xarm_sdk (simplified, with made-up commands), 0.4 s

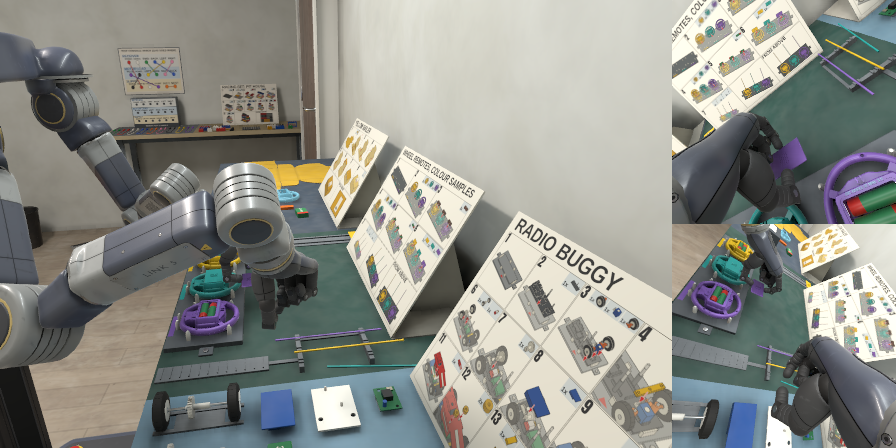R 502 -340 124, 0 0 -100, 35 94 0, 5, tips 17 32 106, 18 61 108, 6 44 74, -10 40 66, -22 39 60. L 458 -67 51, 4 0 -100, -100 -2 -4, 17, tips 17 -24 106, 17 -69 107, 7 -44 67, -10 -41 59, -22 -41 54. Base. Camera 492 -911 473, 15 93 -34, 99 -17 -2
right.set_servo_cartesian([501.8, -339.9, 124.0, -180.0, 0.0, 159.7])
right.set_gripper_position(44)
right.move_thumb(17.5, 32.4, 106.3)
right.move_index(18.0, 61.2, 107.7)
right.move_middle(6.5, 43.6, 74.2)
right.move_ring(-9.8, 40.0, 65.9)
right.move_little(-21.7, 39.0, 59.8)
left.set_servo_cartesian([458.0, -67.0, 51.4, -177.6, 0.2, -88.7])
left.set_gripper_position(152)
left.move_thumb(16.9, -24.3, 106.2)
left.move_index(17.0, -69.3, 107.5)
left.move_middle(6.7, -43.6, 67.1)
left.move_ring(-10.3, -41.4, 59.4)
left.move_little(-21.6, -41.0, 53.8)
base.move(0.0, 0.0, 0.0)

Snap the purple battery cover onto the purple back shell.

right.set_servo_cartesian([502.0, -340.1, 124.0, -180.0, 0.0, 159.7])
right.set_gripper_position(42)
right.move_thumb(17.5, 32.2, 106.4)
right.move_index(17.7, 61.3, 107.7)
right.move_middle(6.4, 43.9, 73.4)
right.move_ring(-9.8, 40.1, 66.0)
right.move_little(-21.5, 39.0, 59.8)
left.set_servo_cartesian([440.7, -90.1, 52.5, -177.8, 0.1, -88.8])
left.set_gripper_position(19)
left.move_thumb(16.9, -27.3, 105.2)
left.move_index(17.3, -65.1, 106.0)
left.move_middle(6.6, -43.6, 67.0)
left.move_ring(-10.5, -41.6, 59.2)
left.move_little(-21.1, -41.0, 53.6)
base.move(0.2, -0.2, 0.0)
